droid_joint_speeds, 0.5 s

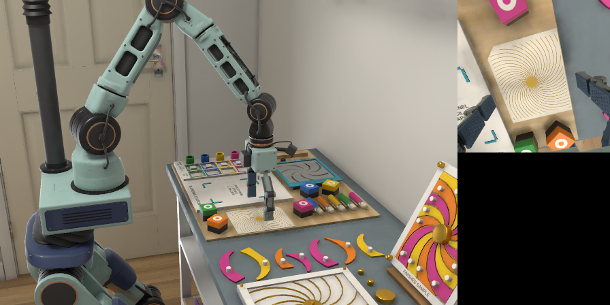R joints -14 29 -31 118 23 39 -32, 442 -90 48, 0 0 -100, -1 -100 0, 133. Torso joints 304. Base. Camera -2 -1375 747, 25 90 -37, 96 -27 0

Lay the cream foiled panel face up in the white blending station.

[0.02, 0.04, 0.03, 0.01, 0.03, -0.04, -0.02, 0.04, 0.000, 0.000, 0.000, 0.000]
